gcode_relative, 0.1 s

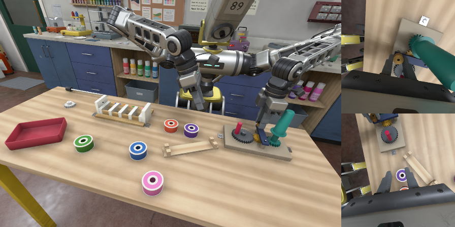R 410 -58 143, 5 44 -90, 99 -13 0, 36. L 383 182 69, 0 0 -100, 100 -5 0, 26. Base. Camera 890 -120 411, -83 -7 -56, -12 99 5

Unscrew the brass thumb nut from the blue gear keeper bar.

T2 G91 G1 X-0.6 Y0.1 Z0.0 A0.0 B0.0 C-10.5 S40.6
